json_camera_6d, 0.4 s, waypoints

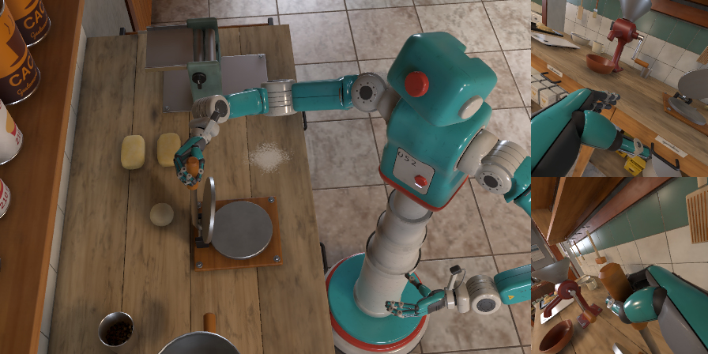R -137 4 1133, 33 88 -34, -93 25 -28, 0, tips 10 24 80, 14 34 82, 3 32 81, -8 36 80, -17 44 72. L 275 233 1210, -77 -35 54, 60 -69 41, 63, tips 10 8 81, 14 -69 82, 3 -70 83, -8 -70 80, -19 -69 68. Camera 1221, -2 -54 -84
{"right": {"position": [-0.137, 0.004, 1.133], "rotation": [0.163, -0.406, -0.899, -0.929, 0.245, -0.279], "gripper": 0.000, "thumb": [0.010, 0.024, 0.080], "index": [0.014, 0.034, 0.082], "middle": [0.003, 0.032, 0.081], "ring": [-0.008, 0.036, 0.080], "little": [-0.017, 0.044, 0.072]}, "left": {"position": [0.275, 0.233, 1.210], "rotation": [-0.229, -0.638, -0.735, 0.600, -0.687, 0.410], "gripper": 0.063, "thumb": [0.010, 0.008, 0.081], "index": [0.014, -0.069, 0.082], "middle": [0.003, -0.070, 0.083], "ring": [-0.008, -0.070, 0.080], "little": [-0.019, -0.069, 0.068]}}

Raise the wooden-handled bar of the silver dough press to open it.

{"right": {"position": [-0.151, 0.004, 1.133], "rotation": [0.107, -0.397, -0.911, -0.940, 0.259, -0.223], "gripper": 0.000, "thumb": [0.013, 0.048, 0.068], "index": [0.012, 0.016, 0.072], "middle": [0.003, 0.032, 0.080], "ring": [-0.007, 0.031, 0.078], "little": [-0.018, 0.039, 0.071]}, "left": {"position": [0.275, 0.233, 1.210], "rotation": [-0.229, -0.638, -0.735, 0.600, -0.687, 0.410], "gripper": 0.063, "thumb": [0.010, 0.008, 0.081], "index": [0.014, -0.069, 0.082], "middle": [0.003, -0.070, 0.083], "ring": [-0.008, -0.070, 0.080], "little": [-0.019, -0.069, 0.068]}}
